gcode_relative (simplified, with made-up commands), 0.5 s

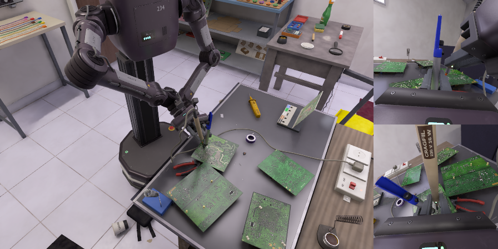R 498 -43 136, 82 19 -55, 6 -96 -26, 17. L 489 2 106, 96 -25 10, -25 -96 7, 18. Base. Camera 994 -490 847, -57 44 -70, 61 79 0

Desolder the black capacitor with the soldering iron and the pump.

T1 G91 G1 X17.2 Y2.3 Z4.7 A0.0 B0.0 C0.0 S0.0
T2 G91 G1 X-0.4 Y-9.1 Z-9.4 A3.7 B0.2 C0.1 S0.0
